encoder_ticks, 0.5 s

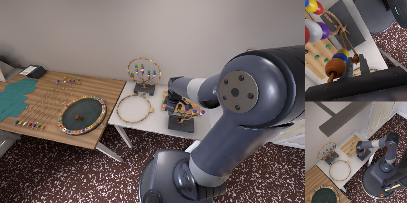R joints -23 19 110 0 52 -53, 367 128 149, -1 0 -100, -97 25 1, 19. Torso joints 498. Base. Camera 13 169 714, 58 12 -81, 20 -98 0
1791,2267,3296,2048,2634,1447,19,498,0,0,2048

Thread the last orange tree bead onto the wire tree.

1791,2285,3307,2047,2605,1448,9,498,0,0,2048
